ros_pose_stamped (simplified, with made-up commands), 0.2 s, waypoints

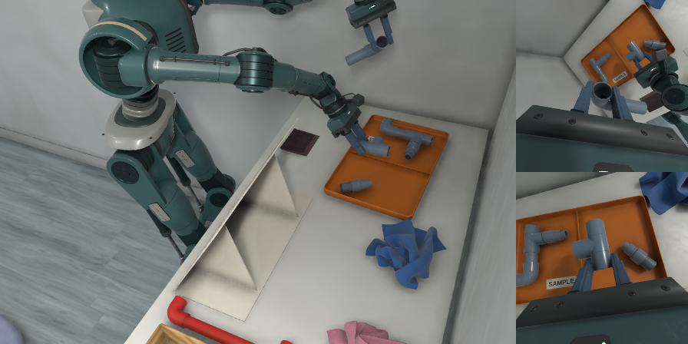R 619 -52 874, 59 -24 -77, -32 -95 5, 32. L 649 56 1134, 38 -7 -92, -89 -31 -34, 32. Base. Camera 553 -1126 1726, -17 73 -66, 98 16 -7
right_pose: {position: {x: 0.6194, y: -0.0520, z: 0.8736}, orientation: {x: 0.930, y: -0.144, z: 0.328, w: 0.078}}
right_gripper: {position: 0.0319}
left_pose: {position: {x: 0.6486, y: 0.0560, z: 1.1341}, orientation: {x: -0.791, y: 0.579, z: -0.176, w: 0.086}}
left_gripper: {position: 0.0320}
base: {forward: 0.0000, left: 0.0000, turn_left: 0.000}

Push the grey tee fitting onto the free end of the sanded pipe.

right_pose: {position: {x: 0.5976, y: -0.0415, z: 0.9018}, orientation: {x: 0.923, y: -0.094, z: 0.357, w: 0.111}}
right_gripper: {position: 0.0002}
left_pose: {position: {x: 0.6518, y: 0.0563, z: 1.1329}, orientation: {x: -0.791, y: 0.579, z: -0.177, w: 0.086}}
left_gripper: {position: 0.0014}
base: {forward: 0.0000, left: -0.0002, turn_left: 0.000}
